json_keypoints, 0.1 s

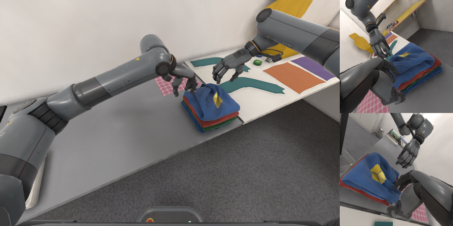R 647 -253 912, 8 8 -99, -16 98 6, 55, tips 17 11 123, 27 81 125, 6 83 124, -16 83 121. L 568 -59 911, 3 -4 -100, -41 91 -5, 42, tips 17 -13 124, 27 -80 125, 6 -64 120, -16 -81 121. Base. Head 0 50. Camera 127 0 1292, 64 0 -77, 0 -100 0
{"right": {"points": [637.3, -262.1, 1030.8, 652.9, -289.7, 909.2, 640.8, -216.2, 913.9], "thumb": [16.7, 11.0, 123.3], "index": [26.7, 81.3, 124.7], "middle": [5.6, 82.8, 124.4], "ring": [-15.8, 82.8, 121.2]}, "left": {"points": [564.4, -54.8, 1031.0, 554.7, -31.0, 909.7, 580.5, -87.8, 912.6], "thumb": [16.7, -13.4, 123.5], "index": [26.6, -80.5, 124.7], "middle": [5.6, -64.0, 119.8], "ring": [-15.7, -81.2, 121.0]}, "base": [0.0, 0.0, 0.000], "head": [0.001, 0.873]}

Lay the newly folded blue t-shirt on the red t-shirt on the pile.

{"right": {"points": [636.4, -259.4, 1030.4, 652.4, -289.5, 908.7, 639.5, -211.1, 913.7], "thumb": [16.7, 8.4, 123.3], "index": [26.8, 85.1, 124.7], "middle": [5.6, 85.2, 124.4], "ring": [-15.7, 85.3, 121.1]}, "left": {"points": [565.7, -57.9, 1030.9, 552.5, -26.6, 909.2, 585.3, -98.5, 912.9], "thumb": [16.7, -8.2, 123.5], "index": [26.6, -84.8, 124.7], "middle": [5.6, -84.8, 124.4], "ring": [-15.7, -85.1, 121.0]}, "base": [-0.2, 0.0, 0.000], "head": [0.001, 0.871]}
